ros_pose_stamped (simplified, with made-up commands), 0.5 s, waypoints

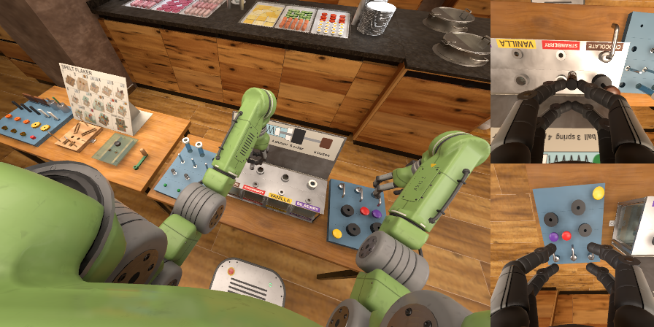R 494 -380 236, 0 0 -100, 4 100 0, 46, tips 18 -31 147, 18 31 146, -18 31 146, -18 -31 146. L 504 104 247, 0 1 -100, 4 100 1, 12, tips 18 13 146, 18 -15 147, -18 -6 143, -18 6 143. Base. Camera 101 19 835, 52 16 -84, 28 -96 0
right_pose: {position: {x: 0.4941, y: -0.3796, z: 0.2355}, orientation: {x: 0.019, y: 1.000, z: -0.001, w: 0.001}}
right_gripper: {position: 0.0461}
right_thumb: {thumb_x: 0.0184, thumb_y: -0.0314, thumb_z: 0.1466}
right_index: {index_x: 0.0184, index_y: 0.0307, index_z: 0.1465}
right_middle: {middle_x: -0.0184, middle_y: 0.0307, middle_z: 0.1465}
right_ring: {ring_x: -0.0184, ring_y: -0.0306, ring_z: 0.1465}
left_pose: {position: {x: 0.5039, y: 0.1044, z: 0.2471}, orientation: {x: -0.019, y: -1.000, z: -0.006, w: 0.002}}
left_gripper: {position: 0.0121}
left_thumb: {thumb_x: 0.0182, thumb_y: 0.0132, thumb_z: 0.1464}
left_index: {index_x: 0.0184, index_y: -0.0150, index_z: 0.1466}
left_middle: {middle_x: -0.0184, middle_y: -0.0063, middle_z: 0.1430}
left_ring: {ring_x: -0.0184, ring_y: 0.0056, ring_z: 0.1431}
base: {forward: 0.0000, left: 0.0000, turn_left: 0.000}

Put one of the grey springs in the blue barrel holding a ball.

right_pose: {position: {x: 0.4939, y: -0.3799, z: 0.2354}, orientation: {x: 0.018, y: 1.000, z: -0.001, w: 0.001}}
right_gripper: {position: 0.0463}
right_thumb: {thumb_x: 0.0184, thumb_y: -0.0312, thumb_z: 0.1466}
right_index: {index_x: 0.0184, index_y: 0.0314, index_z: 0.1465}
right_middle: {middle_x: -0.0184, middle_y: 0.0314, middle_z: 0.1465}
right_ring: {ring_x: -0.0184, ring_y: -0.0314, ring_z: 0.1465}
left_pose: {position: {x: 0.5437, y: -0.0951, z: 0.2197}, orientation: {x: -0.019, y: -1.000, z: -0.002, w: 0.000}}
left_gripper: {position: 0.0000}
left_thumb: {thumb_x: 0.0182, thumb_y: 0.0022, thumb_z: 0.1420}
left_index: {index_x: 0.0184, index_y: 0.0024, index_z: 0.1397}
left_middle: {middle_x: -0.0184, middle_y: -0.0001, middle_z: 0.1404}
left_ring: {ring_x: -0.0184, ring_y: -0.0005, ring_z: 0.1404}
base: {forward: 0.0001, left: 0.0000, turn_left: 0.000}
